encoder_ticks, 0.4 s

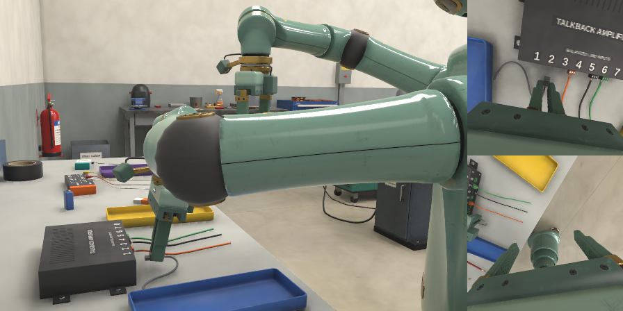R joints 126 28 -99 91 -105 114 -156, 509 -124 1081, 0 0 -100, 0 -100 0, 110. L joints 92 26 -86 86 108 -112 140, 575 143 892, 14 13 -98, 68 -73 0, 11. Torso joints 267. Camera 173 727 1179, 40 -90 -17, -91 -41 2
3482,2369,920,3085,853,3341,276,110,3096,2342,1065,3028,3277,775,3637,11,267

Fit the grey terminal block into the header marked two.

3482,2369,920,3085,853,3341,276,110,3096,2341,1064,3013,3271,778,3640,0,267
